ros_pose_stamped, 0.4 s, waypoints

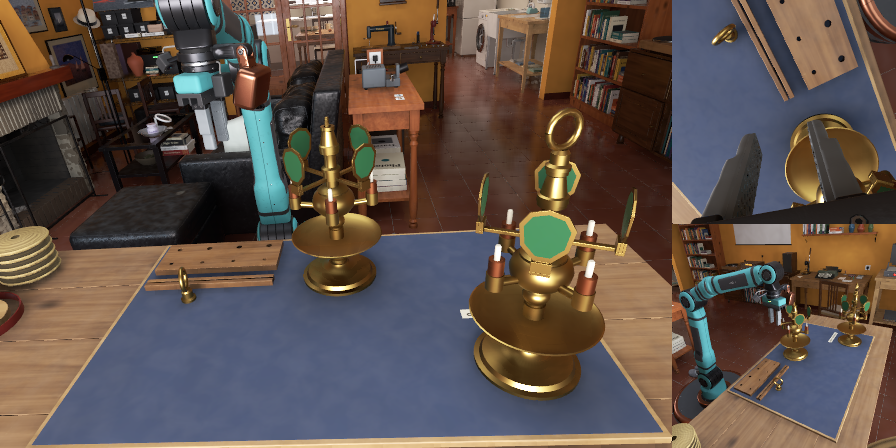R 608 190 1176, -1 0 -100, -100 -2 1, 36. Base. Camera 1294 641 1405, -83 -29 -47, -28 96 -8
pose: {position: {x: 0.6076, y: 0.1896, z: 1.1762}, orientation: {x: 0.714, y: -0.700, z: -0.002, w: 0.003}}
gripper: {position: 0.0362}
base: {forward: 0.0000, left: 0.0000, turn_left: 0.000}

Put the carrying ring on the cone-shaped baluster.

pose: {position: {x: 0.6608, y: 0.1341, z: 1.0702}, orientation: {x: 0.470, y: -0.883, z: 0.002, w: 0.002}}
base: {forward: 0.0000, left: -0.0001, turn_left: 0.000}
